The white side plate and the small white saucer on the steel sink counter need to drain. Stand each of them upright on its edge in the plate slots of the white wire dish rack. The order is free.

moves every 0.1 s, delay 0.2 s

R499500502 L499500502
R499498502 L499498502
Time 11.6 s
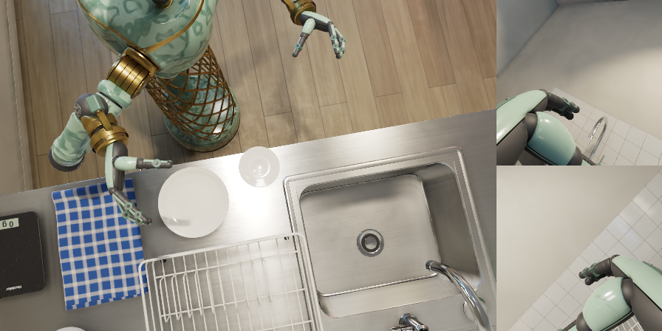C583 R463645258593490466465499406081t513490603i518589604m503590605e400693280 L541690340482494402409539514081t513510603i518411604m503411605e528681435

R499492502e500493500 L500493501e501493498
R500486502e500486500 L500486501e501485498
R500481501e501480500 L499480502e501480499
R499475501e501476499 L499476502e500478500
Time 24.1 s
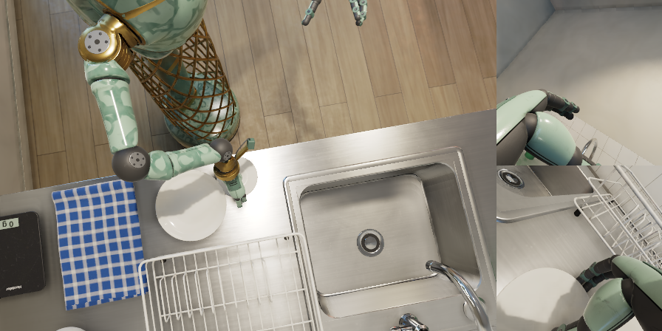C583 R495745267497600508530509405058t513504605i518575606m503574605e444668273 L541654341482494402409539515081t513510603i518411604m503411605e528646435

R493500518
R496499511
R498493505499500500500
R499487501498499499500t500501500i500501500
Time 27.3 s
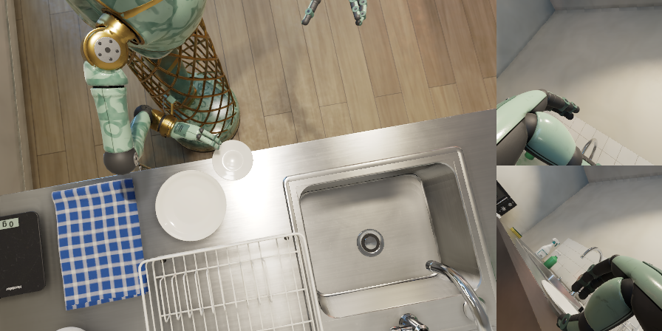C583 R477744297573562471558422476029t513520604i518561605m503561605e430694280 L541654341482494402409539515081t513510603i518411604m503411605e528646435

R509508492496499491500t500501500m500499500e498512509
R510504492498500495500t500506498i500496499m500497499e498505504
R508502493499500497500t500504500i500496500m500495500e500503502
R506502495499500497500i500496500
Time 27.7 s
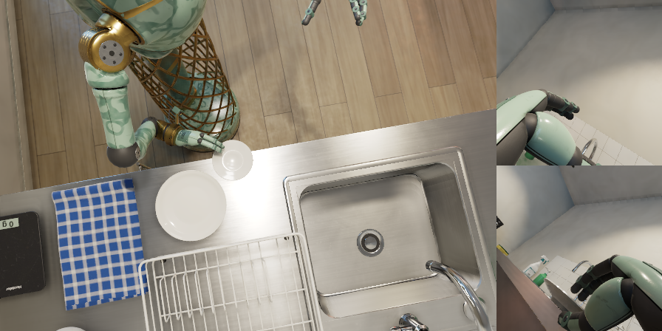C583 R481747294581549470546413483024t513522604i518558605m503559605e429700284 L541654341482494402409539515081t513510603i518411604m503411605e528646435

R504502497499500498500t500501501m500496501
R502502499499500498500t500502500i500496500m500495500
R501501500t500503500m500495500
R501501500t500504500i500496500m500494499
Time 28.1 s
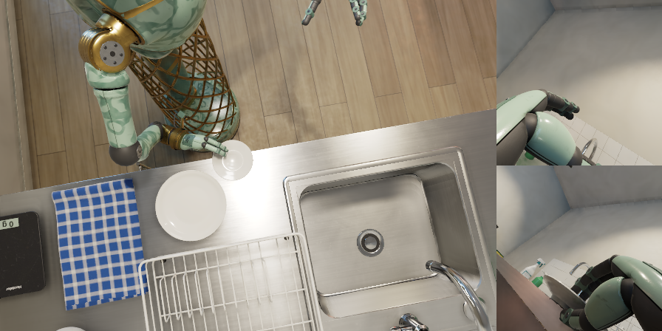C583 R484748292583546469543411484016t513525604i518554605m503553606e430701285 L541654341482494402409539515081t513510603i518411604m503411605e528646435

Ri500496500m500496500
Rt500504500i500496500m500498500
Rt500502500i500499500
Rt500506498i500497499m500498499
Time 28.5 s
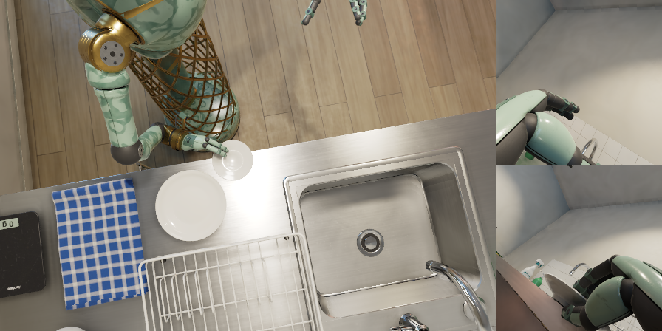C583 R484748292584545469543411484007t513529604i518550605m503548605e430702285 L541654341482494402409539515081t513510603i518411604m503411605e528646435

Rt501511496i500494497m500496498
Rt501512495i499492497
R499499500t501512496i499491497m500494498
R499495501t501511496
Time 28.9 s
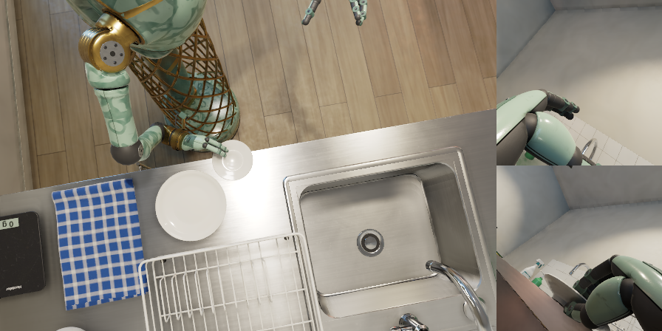C583 R484748292583545469543411484002t513534603i518548604m503548605e430702285 L541654341482494402409539515081t513510603i518411604m503411605e528646435

R499489501
R499481500t501512495m501494498
R499474499i500492497
R500471496
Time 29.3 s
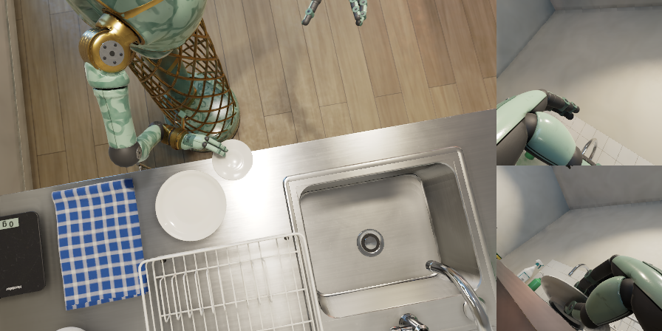C583 R484744292583546469543411484000t513534603i517547605m503546605e429698282 L541654341482494402409539515081t513510603i518411604m503411605e528646435

R500472493
R500482495
hold
hold
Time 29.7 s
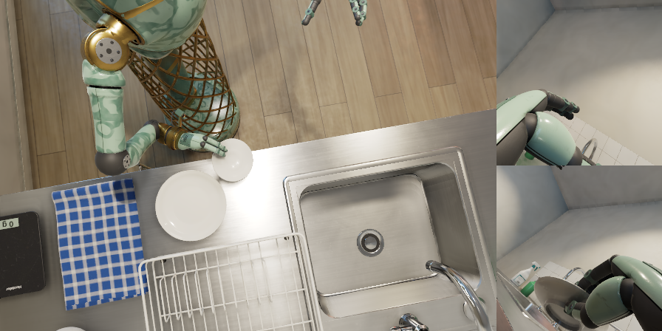C583 R484733289583546469543411484000t513534603i518547605m504546606e426691278 L541654341482494402409539515081t513510603i518411604m503411605e528646435

hold
hold
hold
R500500501
hold
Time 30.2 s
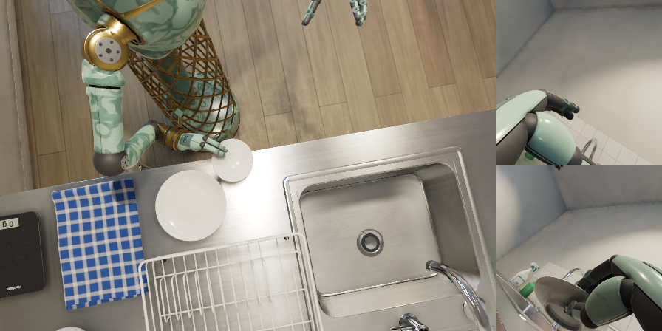C583 R484733289583546469543411484000t513534603i518547605m504546606e426690277 L541654340482494402409539515081t513510603i518411604m503411605e528646435

hold
Rm500493496
hold
R499499500500501499500
R497494495502504498500
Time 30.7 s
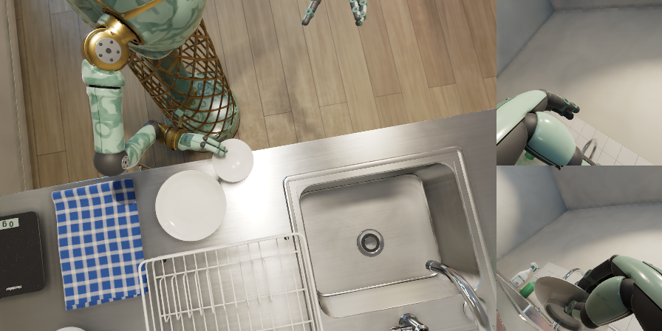C583 R485733289583546469543411484000t513534603i518547605m503546605e426690277 L541654341482494402409539515081t513510603i518411604m503411605e528646435

R496488489505507497500
R495483482507510495500
R494478477508513493500
R494476475509514492500t500511496i500493497m501495497
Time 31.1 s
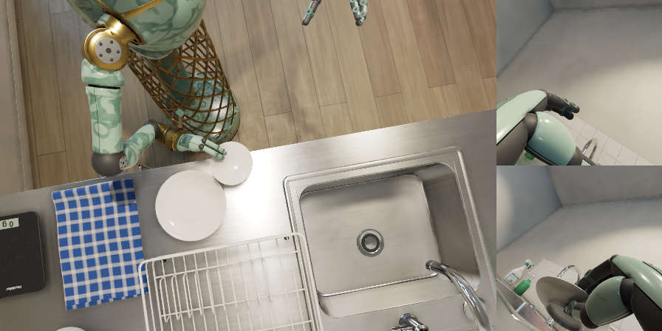C583 R484730287583545466540411478000t513534603i518547605m503546605e424688277 L541654341482494402409539515081t513510603i518411604m503411605e528646435

R494476475510514492500
R494476474509514492500
R494477474509515491500
R494478475509515491500
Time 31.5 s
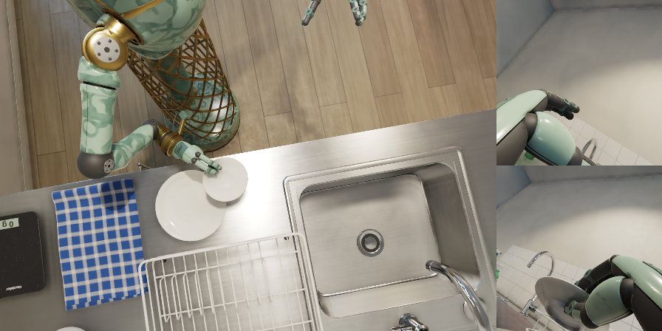C583 R482720275579542456524412459000t513534603i518547605m504546605e419683275 L541654340482494402409539515081t513510603i518411604m503411605e528646435

R494478475509514492500
R494478474509514492500
R493479474509514492500
R493481475509514492500
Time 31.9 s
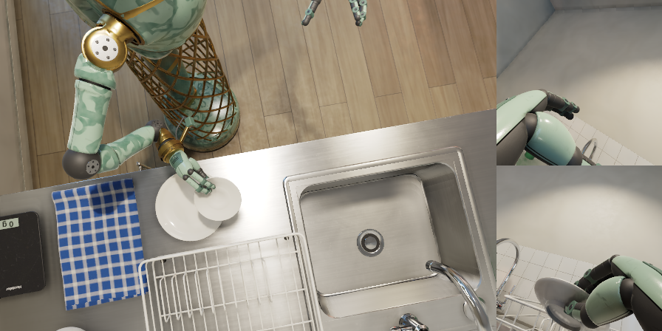C583 R479709262573539444500418443000t513534603i518547605m504546605e413676275 L541654340482494402409539515081t513510603i518411604m503411605e528646435

R493482475509514492500
R493484474509514492500
R493486473509514492500
R493488473509514492500
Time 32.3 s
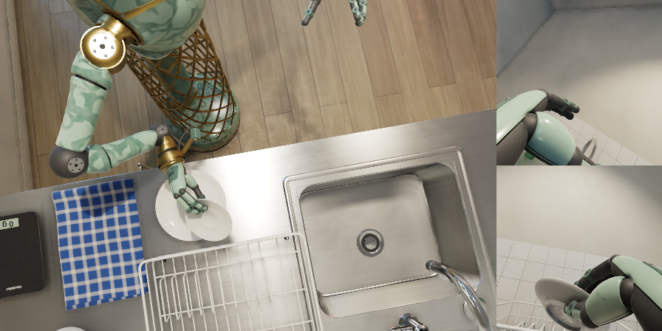C583 R476701249564540435477428434000t513534603i518547605m504546605e410672275 L541654340482494402409539515081t513510603i518411604m503411605e528646435

R492490473510513492500
R492491474510513492500
R491491474510514492500
R492492474510513492500
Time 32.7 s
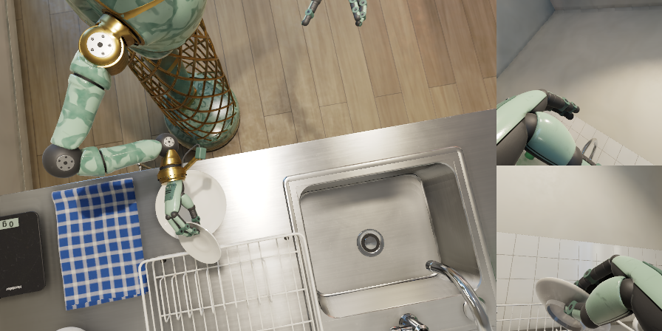C583 R472697236556543429456443431000t513534603i518547605m504546605e410669275 L541654340482494402409539515081t513510603i518411604m503411605e528646435

R491492474510513493500t502511496m500494497
R491493475511513493500
R491493475511513492500
R490493475510513492500
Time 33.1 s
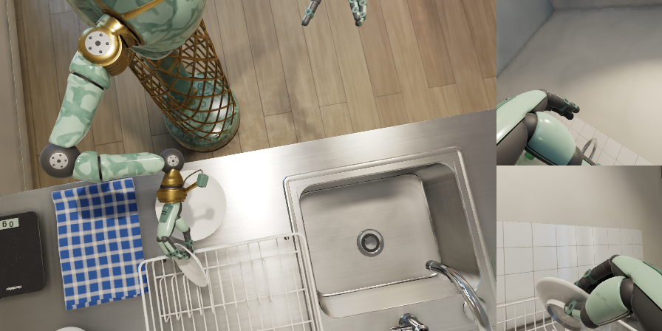C583 R469694226547548426438458433000t513534603i518547605m504546605e410667275 L541654340482494402409539515081t513510603i518411604m503411605e528646435

R489493476510513492500
R489493477510513492500
R489493478510513492500e512500497 Le501498498
R488494478510512491500
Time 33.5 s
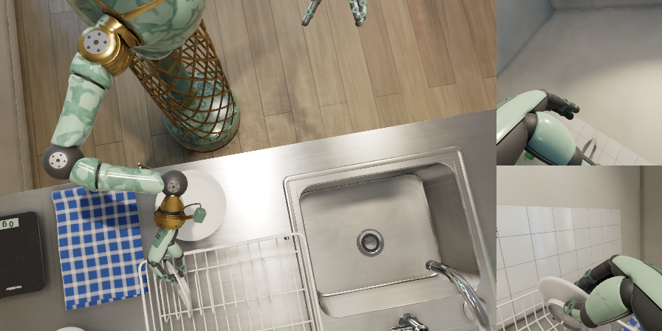C583 R464692214539555426422477442000t514534603i518547605m504546605e413665274 L541654340482494402409539515081t513510603i518411604m503411605e528646435

R487495479510512491500
R486494480509513491500
R487496482509512492500
R491506490505507495500
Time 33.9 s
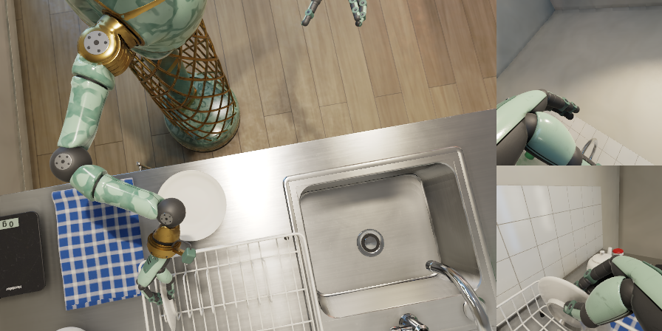C583 R458690202533563429409499458000t514534603i518547605m504546605e419664272 L541654340482494402409539515081t513510603i518411604m503411605e528646435

R496515499501503498500
R498512502
hold
hold
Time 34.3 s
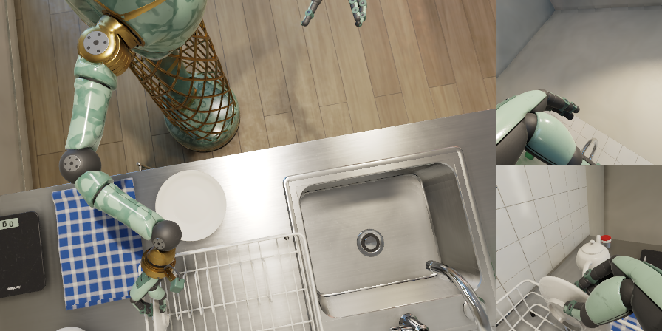C583 R456693198530565431406508467000t514534603i518547605m504546605e421664272 L541654340482494402409539515081t513510603i518411604m503411605e528646435

hold
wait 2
R500498503
R500498504
hold
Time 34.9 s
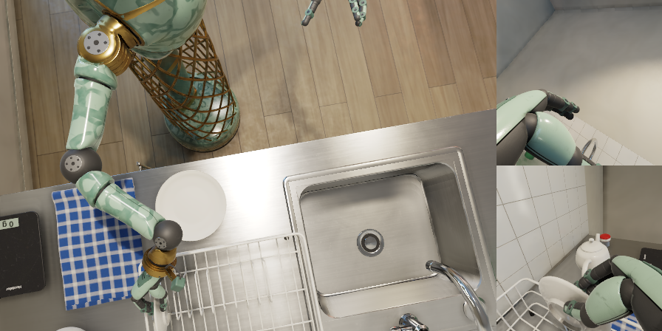C583 R456694198530565431406508467000t514534603i518547605m504546605e422664272 L541654340482494402409539515081t513510603i518411604m503411605e528646435

hold
hold
R499499501502499501500
R499500500504498502500
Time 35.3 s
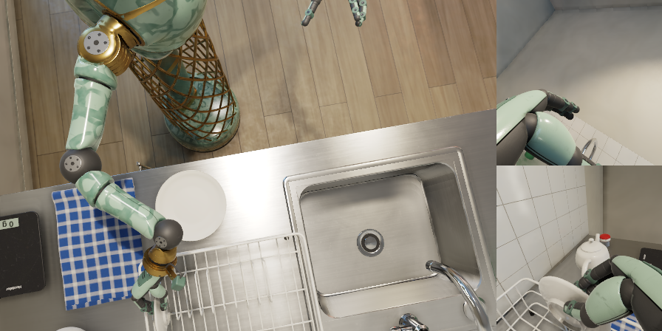C583 R456694198530565430406508467000t514534603i518547605m504546605e421664272 L541654340482494402409539515081t513510603i518411604m503411605e528646435

R500501500505498502500
R500501500506499502500
R500501500506499502500
R500503500506499502500
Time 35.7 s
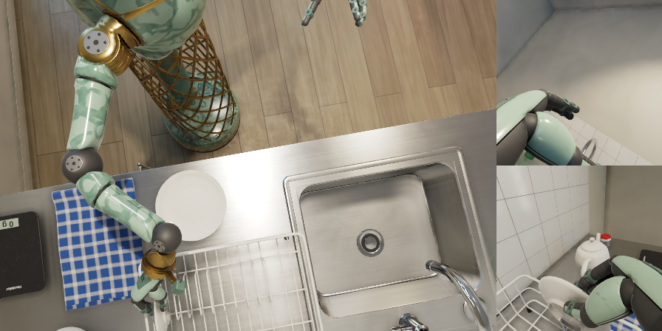C583 R456694197530570436407508465000t514534603i518547605m504546605e424664271 L541654340482494402409539515081t513510603i518411604m503411605e528646435

R500508501503499502500
R499514502
R498518502500500500500
R497520502
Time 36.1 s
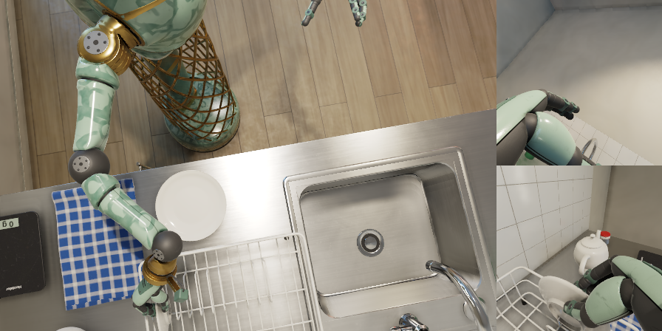C583 R456698197528575441407507465000t514534603i518547605m504546605e426664271 L541654340482494402409539515081t513510603i518411604m503411605e528646435

R496520502
R494520502
R494519502
R495519502
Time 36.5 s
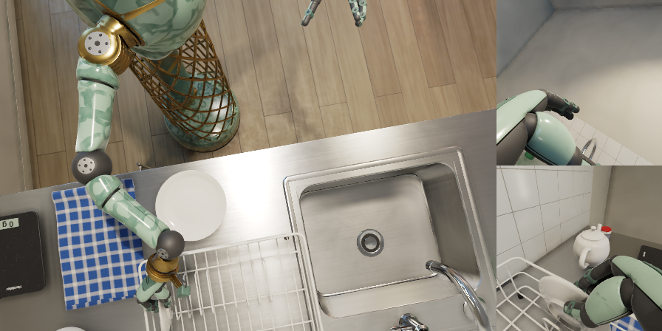C583 R455707196528575441407508465000t514534603i518547605m504546605e426667271 L541654340482494402409539515081t513510603i518411604m503411605e528646435

R496518502
R497516502
R498513503t500511496
R499509503
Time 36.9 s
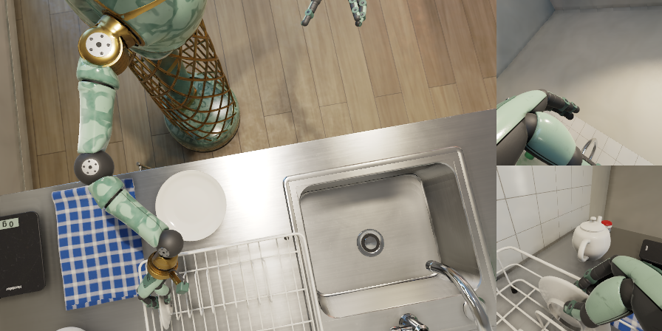C583 R453715196529575441407508465000t514534603i518547605m504546605e426670272 L541654340482494402409539515081t513510603i518411604m503411605e528646435

R499507502
R499505502
R499503503
hold
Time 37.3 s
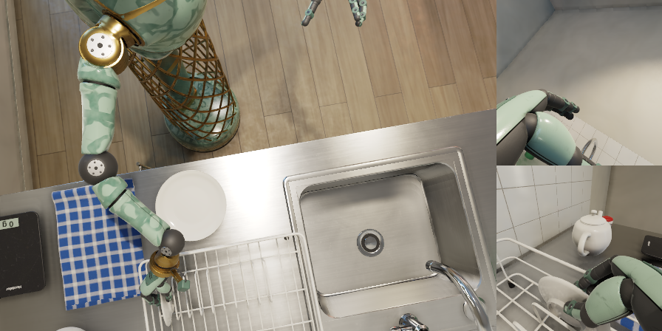C583 R453720196528575441407508465000t514534603i518547605m504546605e427672272 L541654340482494402409539515081t513510603i518411604m503411605e528646435

hold
hold
Rt500506498i499496499m500497499
Rt500501500i500499500m500499500
Rt500498500i500501500m500502500
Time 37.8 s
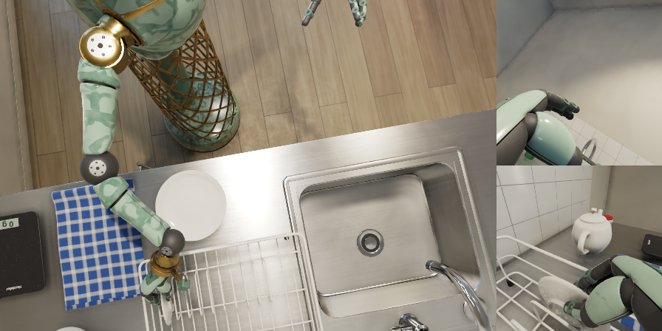C583 R453721196529576441407508465000t514534603i518547605m504546605e427672272 L541654340482494402409539515081t513510603i518411604m503411605e528646435

R499498503t500497500i500502500m500503500
R499497503
Rt500499500
Rt500497500i500502500m500503500
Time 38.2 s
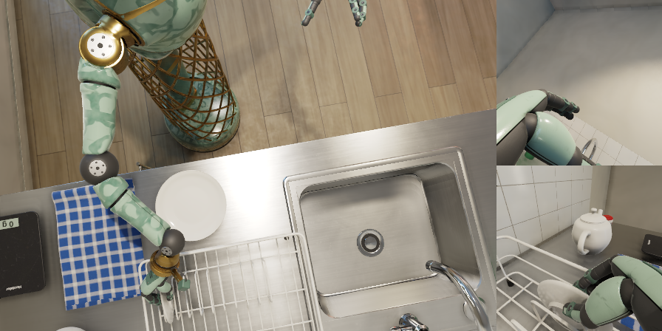C583 R453721196529576441407508465004t514532604i518549605m504548605e427672272 L541654340482494402409539515081t513510603i518411604m503411605e528646435

R498497503t500498500
R498495504t500495500i500504500m500506500
R497493505t500495500i500504500
R497491505t500493500i500506500m500506500
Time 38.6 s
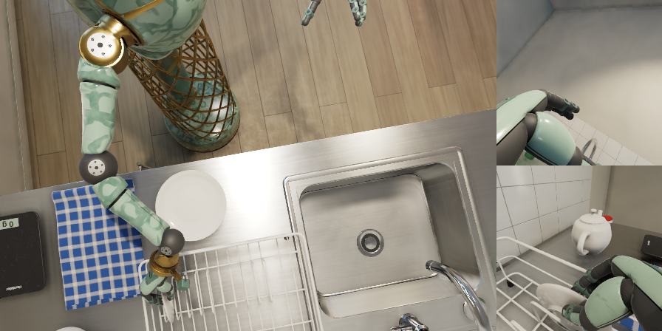C583 R452720196529576441407508465009t513529604i518551605m504551605e427671272 L541654340482494402409539515081t513510603i518411604m503411605e528646435

R498491505t499494501
R498490506t499495501i500504500m500504500
R498487507
R498482509
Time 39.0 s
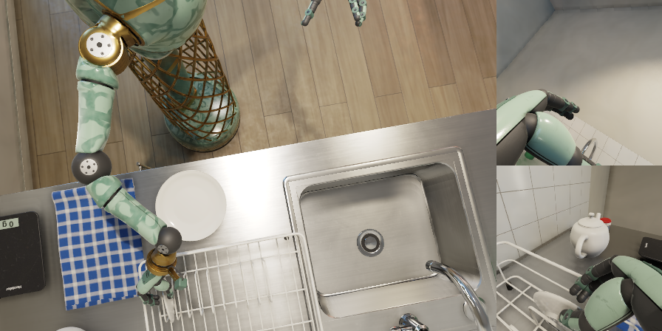C583 R451716198528576441407508465023t513522604i518557605m504558605e423669272 L541654340482494402409539515081t513510603i518411604m503411605e528646435

R499476512t500499500
R500481517498496502500t500493500i500507500m500507500
R502494523496490505500t500484500i500516500m500515500
R504503527494486507500t500477500i500523500m500522500
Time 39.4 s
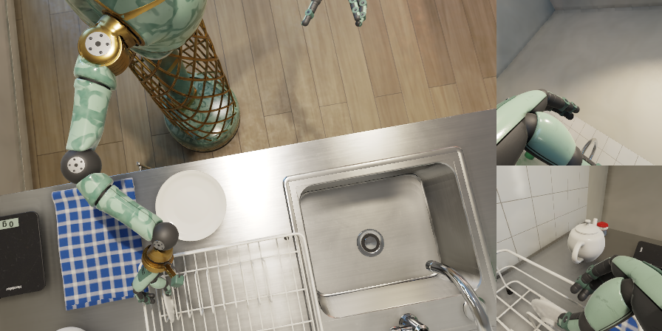C583 R451708201529575441407507464028t513519605i518559605m504560605e417666273 L541654340482494402409539515081t513510603i518411604m503411605e528646435

R505506529493485509500t500476498i499521500m500524500
R506506529494485509500
R506506528494485509500i500507498
R506506528494485510500
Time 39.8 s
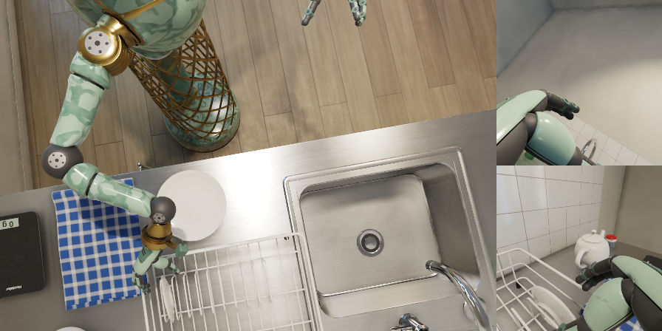C583 R453709213532573440416493446077t512495604i518585605m503585606e409667275 L541654340482494402409539515081t513510603i518411604m503411605e528646435

R506506528494485510500
R505507527494485510500
R505507526494485511500
R504508526494486511500
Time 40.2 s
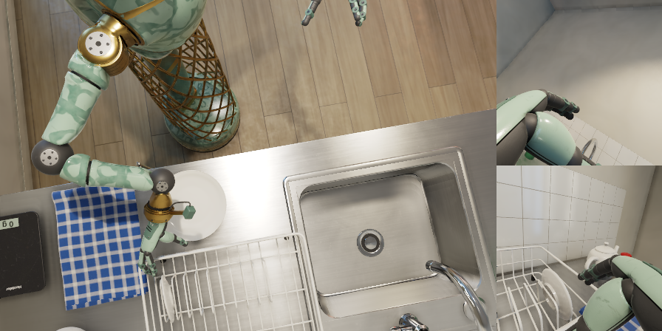C583 R456712224535573441433475430081t512490603i518586605m503590605e405667277 L541654340482494402409539515081t513510603i518411604m503411605e528646435

R504509526494486510500
R503511526495485510500
R501512526495485511500
R499513526495485511500
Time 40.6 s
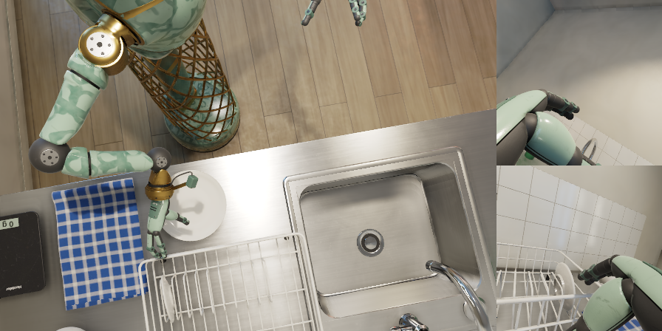C583 R458716235536573442455459421081t512490603i518586605m503590605e404669277 L541654340482494402409539515081t513510603i518411604m503411605e528645435

R498514526496485511500
R497515526496486511500
R495515527496486511500
R494515527497485511500
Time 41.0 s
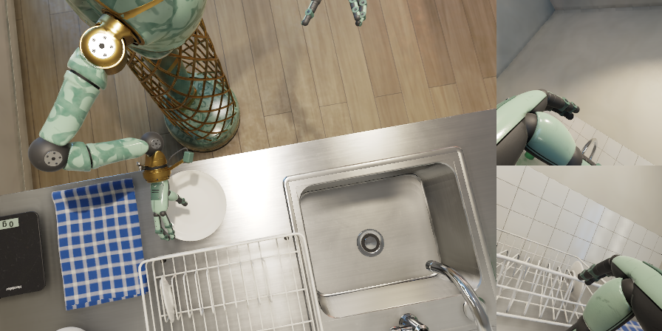C583 R458722246536575445482448417081t512490603i518586605m503590605e403670278 L541654340482494402409539515081t513510603i518411604m503411605e528645435

R493515528497485511500
R491517530496486512500
R490519533495486512500e507513499
R489522535495487512500e510520500
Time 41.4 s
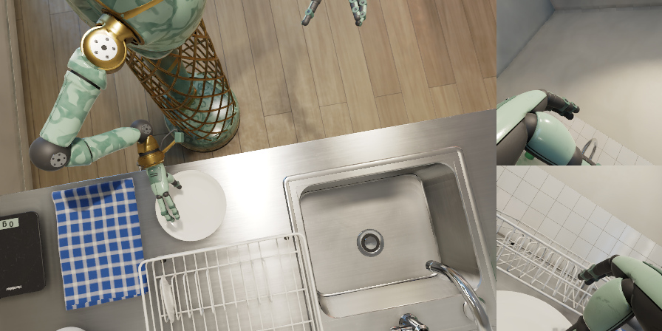C583 R455729258535578449509443419081t512490603i518586605m503590605e404672278 L541654340482494402409539515081t513510603i518411604m503411605e528645435

R488526537495488513500
R491528531496491511500
R495527518498495506500
R498520507
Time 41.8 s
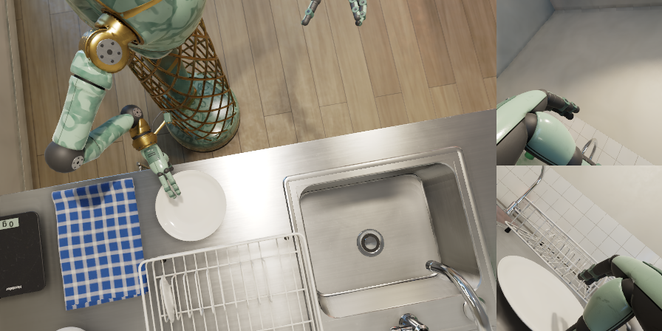C583 R450739273529581449535441427081t512490603i518586605m503590605e410683278 L541654340482494402409539515081t513510603i518411604m503411605e528645435

R499509502
R499502501
hold
hold
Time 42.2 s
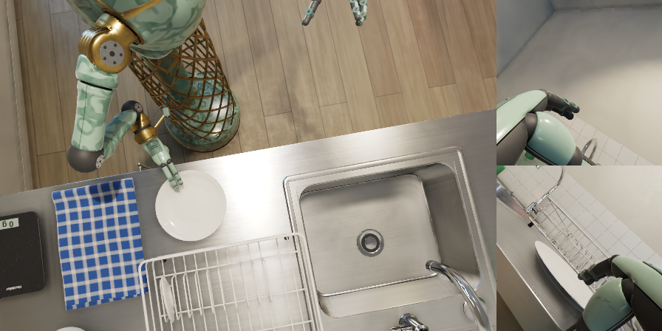C583 R450746276528581449539441429081t512490603i518586605m503590605e413688279 L541654340482494402409539515081t513510603i518411604m503411605e528645435

hold
hold
R499501499
hold
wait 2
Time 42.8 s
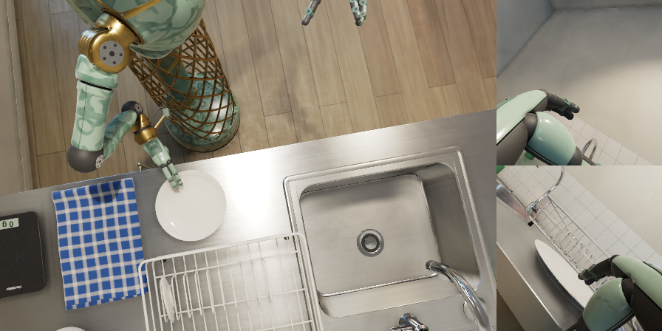C583 R450746276528581449539441429081t512490603i518586605m503590605e413687279 L541654340482494402409539515081t513510603i518411604m503411605e528645435

hold
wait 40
R500509501
R500517501
R500516501
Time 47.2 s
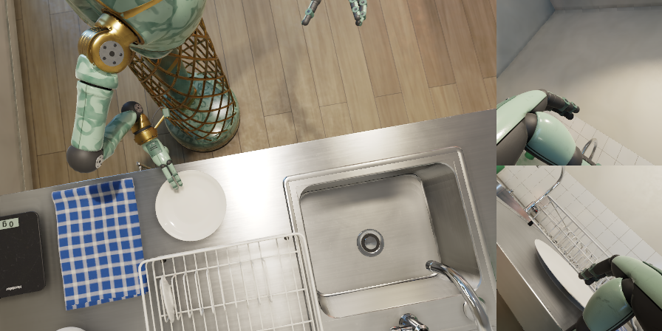C583 R450748276528581449539441429081t512490603i518588605m503590605e413688279 L541654341482494402409539515081t513510603i518411604m503411605e528645435

R499512502t500502501i500499500m500498500
R498507504499498500500
R497502507498497499500t500504502i500498501m500496500
R497500509497497499500t500507502m500499500e498506504
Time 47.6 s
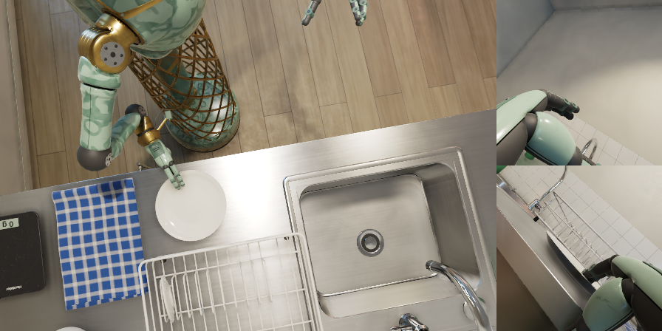C583 R450753276529581448539441430081t512490604i518585606m504588605e416693281 L541654340482494402409539515081t513510603i518411604m503411605e528645435

R497500510497497499500t500515502i500495501m500498500e496506505
R497499511497497498500t501527502i499484503m500493501e497506505
R497500512497497498500t501520501i500487503m500494501e498507505
R497500513497497498500t500507499i500492501m500497500e498508506
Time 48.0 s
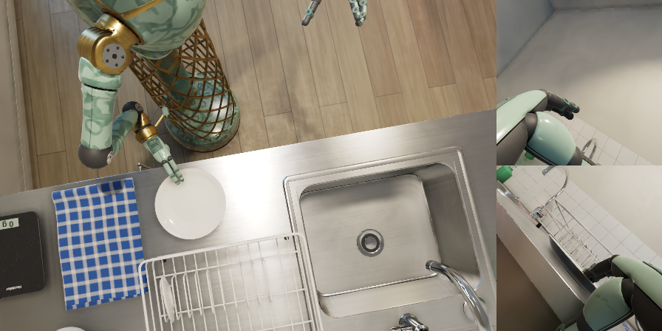C583 R449753280533577446541437434066t513506606i517583606m504585606e415695283 L541654340482494402409539515081t513510603i518411604m503411605e528645435

R497501513498496498500t500493499i500497500m500501499e497508507
R497501513498496498500t499487498i501495498m500494499e494507507
R497501513497497498500i501494497m500493500e491507509
R497500513497497498500i501493496m500494500e490506510
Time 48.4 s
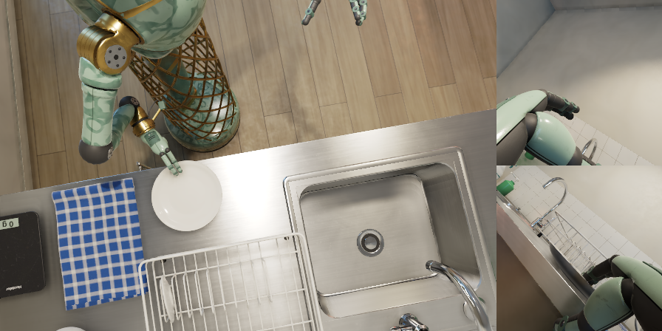C583 R448752285538574445542433439058t513511606i517580607m504582605e414698285 L541654341482494402409539515081t513510603i518411604m503411605e528645435

R497500513497496498500t500500499i500504499m500497500e491505509
R497500513497496498500t500503500i500497501m500499500e492505509
R498500513497497498500t501510500i500492502m500497500e492505509
R498500513497497498500i500491501e493506510
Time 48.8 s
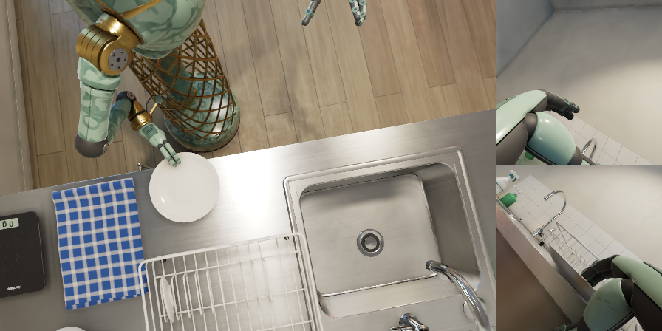C583 R447752290543570443543429445061t513505604i518579605m503577605e409701290 L541654341482494402409539515081t513510603i518411604m503411605e528645435

R497500513497497498500t500508500i500490501m500495500e493505509
R497500510497497497500t500506499i500490500m500495499e495504508
R498500507497497497500t500505500i500490500m500495500e496503506
R499500506497496497500t500505500i500490500m500495500e497503505
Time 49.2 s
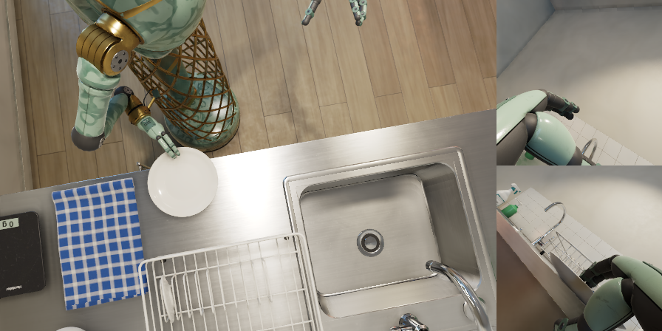C583 R447752295548566442542425449048t513514604i518574605m503574605e406703293 L541654341482494402409539515081t513510603i518411604m503411605e528645435

R499499506497496498500t500504500i500490500m500495500e497502504
R499495504497497498500t500504499i500490499m500495499e496499502
R499491502497497497500t499494500i500497500m500497500e496497499
R499493501i500499500e497497498
